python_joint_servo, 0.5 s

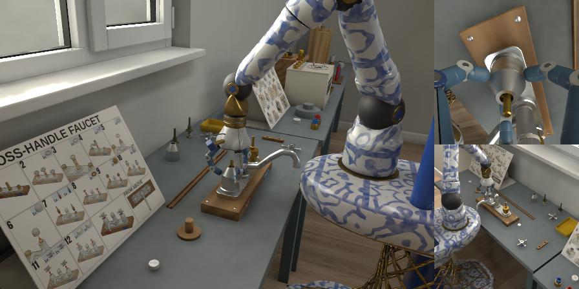R joints -53 28 -35 123 29 36 47, 408 150 90, 0 2 -100, 64 -77 -1, 48, tips 0 -32 133, 28 15 133, -28 15 133. Torso joints 478. Base. Camera 127 1008 556, 33 -86 -38, -93 -37 5
arm.servo_j([-0.924, 0.486, -0.617, 2.151, 0.505, 0.634, 0.825])
arm.gripper.move(0.048)
arm.move_thumb(0.000, -0.032, 0.133)
arm.move_index(0.028, 0.015, 0.133)
arm.move_middle(-0.028, 0.015, 0.133)
torso.move(0.478)
base.move(0.000, 0.000, 0.000)

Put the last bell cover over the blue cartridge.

arm.servo_j([-0.864, 0.423, -0.699, 1.968, 0.373, 0.860, 0.800])
arm.gripper.move(0.056)
arm.move_thumb(0.000, -0.036, 0.136)
arm.move_index(0.032, 0.017, 0.137)
arm.move_middle(-0.030, 0.018, 0.137)
